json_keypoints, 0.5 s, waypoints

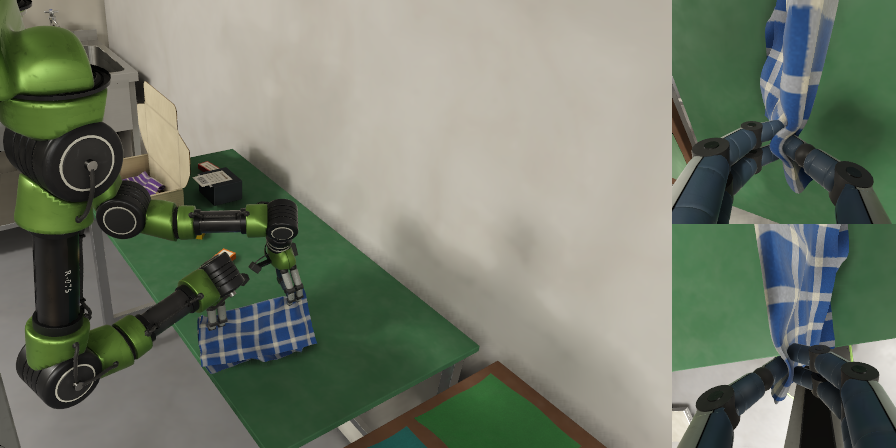R 382 -37 121, 10 19 -98, -12 -97 -20, 0, tips 0 -4 144, 12 12 146, -12 13 146. L 584 -61 121, 12 -32 -94, 12 94 -31, 0, tips 0 4 144, 12 -9 146, -12 -8 146. Base. Camera -82 -1055 1071, 53 67 -52, 81 -57 9
{"right": {"points": [370.0, -59.7, 238.3, 383.2, -27.3, 123.0, 380.7, -46.8, 119.0], "thumb": [0.0, -3.8, 144.4], "index": [11.5, 11.5, 146.5], "middle": [-11.5, 12.8, 146.3]}, "left": {"points": [569.2, -23.0, 233.5, 585.0, -51.9, 117.7, 582.7, -70.8, 123.8], "thumb": [0.0, 4.0, 143.9], "index": [11.5, -8.5, 145.6], "middle": [-11.5, -7.8, 146.3]}, "base": [0.0, 0.0, 0.000]}

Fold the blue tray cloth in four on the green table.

{"right": {"points": [375.4, -27.2, 211.2, 385.4, 3.5, 95.2, 382.9, -16.0, 91.6], "thumb": [0.0, 23.0, 127.0], "index": [11.5, -11.8, 135.0], "middle": [-11.5, -9.6, 135.7]}, "left": {"points": [576.2, 0.6, 207.9, 587.6, -20.9, 89.9, 585.4, -40.1, 94.9], "thumb": [0.0, -21.1, 127.6], "index": [11.5, 11.7, 135.4], "middle": [-11.5, 13.8, 134.8]}, "base": [0.0, 0.1, 0.000]}
